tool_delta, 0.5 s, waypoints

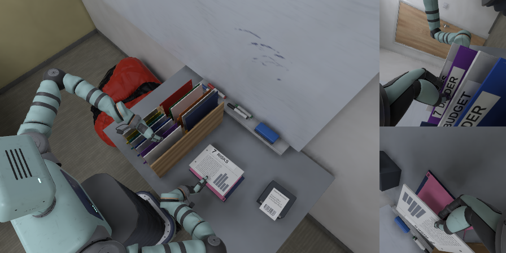R -3 1041 256, 74 -10 67, 14 99 -1, 0, tips 12 31 104, 18 42 105, 1 42 104. L -205 912 406, 51 86 4, -64 34 69, 0, tips 12 -35 104, 18 -44 105, 4 -46 105. Base. Camera 1872, -7 89 45, 100 8 0

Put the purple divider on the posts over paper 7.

R500500500501500502500t503530484i498480489m503492495 L491491479487500506500t502485494i499508496m500507497 B500500500
